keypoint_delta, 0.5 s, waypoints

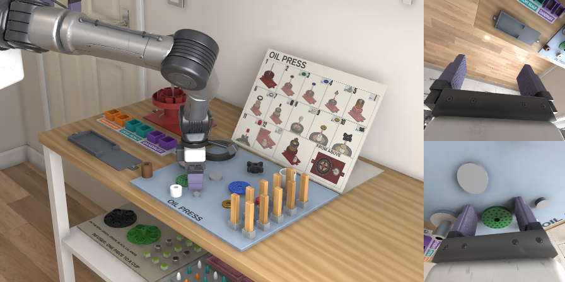R -40 815 1460, 1 100 1, 5 1 -100, 70. L -421 449 1751, 0 100 0, 83 0 -56, 94. Base. Camera 837, 0 44 90, 100 -1 0

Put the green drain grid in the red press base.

R500501500500500493501500507 L499500500502499501501501499 B500500500
